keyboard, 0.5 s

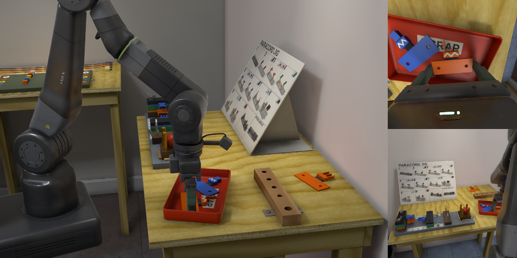R -23 558 986, 0 100 -1, 8 -1 -100, 99. Base. Camera 1395, -1 36 93, 100 2 0

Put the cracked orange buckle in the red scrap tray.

> w1 z11
